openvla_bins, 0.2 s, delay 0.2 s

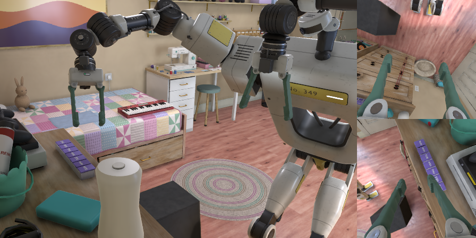R -268 6 942, 13 97 -20, -91 3 -41, 58. L 249 -26 904, -4 93 36, 76 26 -59, 124. Camera 443, 4 -93 -36

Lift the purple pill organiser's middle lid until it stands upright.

114 135 118 121 112 126 119 128 128 128 128 128 128 255
